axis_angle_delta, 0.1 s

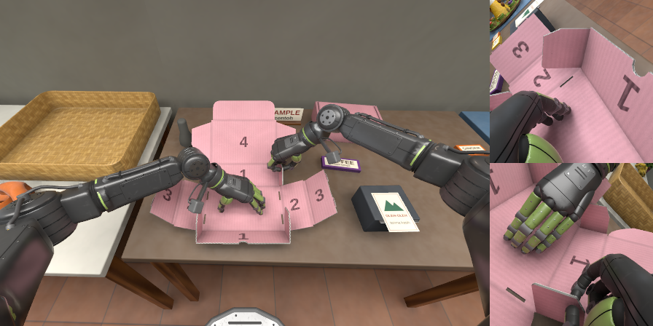R 533 -115 65, 7 0 -100, -2 100 0, 0, tips 18 42 106, 20 56 108, 6 45 63, -10 43 55, -22 42 51. L 422 13 15, 1 -3 -100, 3 100 -3, 96, tips 15 10 122, 21 -106 124, 5 -106 125, -13 -107 121, -28 -105 102. Base. Head 0 49. Camera 101 0 594, 66 0 -75, 0 -100 0

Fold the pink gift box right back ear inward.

right position: -1.3 0.1 0.1; rotation: 0.03 -0.67 0.75 0.7; thumb: 0.3 1.6 -1.0; index: 0.3 -1.6 -1.1; middle: 0.0 -0.1 0.1; ring: 0.0 0.0 0.0; little: 0.1 -0.1 0.0
left position: -0.1 0.3 -1.0; rotation: 0.92 0.28 0.26 1.4; thumb: 0.1 -0.2 0.1; index: 0.0 0.0 0.0; middle: -0.3 0.4 0.1; ring: 0.0 0.0 0.0; little: 0.0 0.0 0.0
base: 0.0 0.0 0.0
